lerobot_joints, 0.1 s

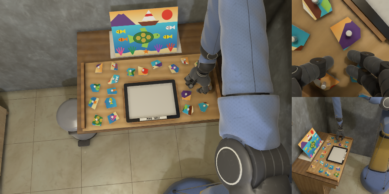R joints 22 108 -117 120 4 -13 134, -13 -703 66, 1 0 -100, 60 -80 0, 22, tips 0 -23 176, 15 22 178, -15 22 178. Torso joints 914. Base. Camera 322 -210 1348, -5 -35 -94, -99 14 0
{"j1.pos": 21.9, "j2.pos": 108.4, "j3.pos": -116.8, "j4.pos": 119.8, "j5.pos": 4.3, "j6.pos": -12.9, "j7.pos": 134.2, "grip.pos": 15, "thumb_x.pos": 0.0, "thumb_y.pos": -23.3, "thumb_z.pos": 176.5, "index_x.pos": 15.2, "index_y.pos": 21.6, "index_z.pos": 178.2, "middle_x.pos": -15.2, "middle_y.pos": 21.6, "middle_z.pos": 178.2, "t1.pos": 914.1, "forward.pos": 0.0, "left.pos": 0.0, "turn_left.pos": 0.0}

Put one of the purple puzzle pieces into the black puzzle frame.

{"j1.pos": 21.9, "j2.pos": 109.1, "j3.pos": -115.0, "j4.pos": 120.8, "j5.pos": 2.4, "j6.pos": -13.2, "j7.pos": 133.3, "grip.pos": 15, "thumb_x.pos": 0.0, "thumb_y.pos": -22.8, "thumb_z.pos": 176.6, "index_x.pos": 15.2, "index_y.pos": 21.3, "index_z.pos": 178.4, "middle_x.pos": -15.2, "middle_y.pos": 21.3, "middle_z.pos": 178.4, "t1.pos": 914.2, "forward.pos": 0.0, "left.pos": 0.1, "turn_left.pos": 0.0}
